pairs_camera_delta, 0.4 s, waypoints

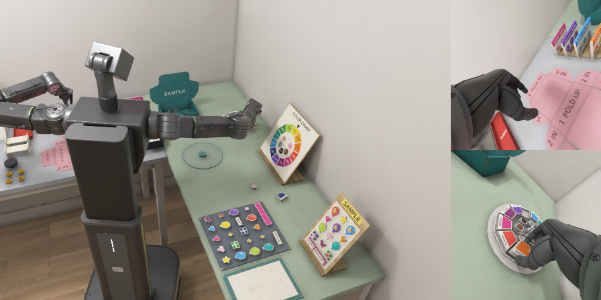R 86 -131 2107, -6 77 63, -28 -62 73, 16, tips 13 20 104, 12 59 105, 5 38 53, -8 35 48, -18 35 43. L -738 -215 1887, -5 77 64, -4 63 -77, 23, tips 12 -14 105, 12 -64 106, 5 -36 62, -9 -34 55, -18 -33 50. Base. Camera 1265, 5 -77 -64

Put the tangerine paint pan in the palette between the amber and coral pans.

R: position x=+0 y=+6 z=+7 rotation rx=+0.6 ry=-0.1 rz=-0.6 grip=-15 thumb thumb_x=+1 thumb_y=+12 thumb_z=-3 index index_x=+1 index_y=-10 index_z=-2 middle middle_x=+0 middle_y=+0 middle_z=+0 ring ring_x=+0 ring_y=+0 ring_z=+0 little little_x=+0 little_y=+0 little_z=+0 | L: position x=+0 y=+0 z=+0 grip=+1 thumb thumb_x=+0 thumb_y=+0 thumb_z=+0 index index_x=+0 index_y=+0 index_z=+0 middle middle_x=+0 middle_y=+0 middle_z=+0 little little_x=+0 little_y=+0 little_z=+0 | base forward=+0 left=+0 turn_left=+0.0
